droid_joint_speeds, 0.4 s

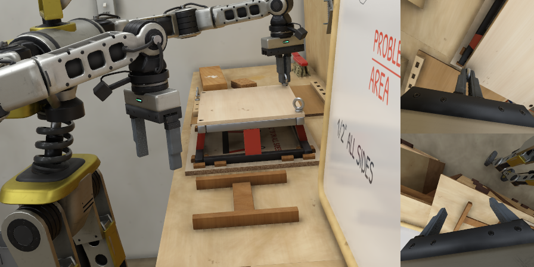R joints 94 73 -83 121 97 -99 -1, 360 -300 163, 0 0 -100, -77 64 0, 99. L joints 88 57 -80 69 85 -98 132, 512 424 140, 0 1 -100, -86 -51 0, 7. Torso joints 481. Base. Camera 693 -1250 492, -25 93 -28, 97 23 -10

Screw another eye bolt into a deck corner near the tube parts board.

[0.00, 0.00, 0.00, 0.00, 0.00, 0.00, 0.00, 0.10, 0.01, 0.00, -0.02, 0.00, 0.01, 0.00, -2.24, 1.00, 0.001, 0.000, 0.000, 0.000]
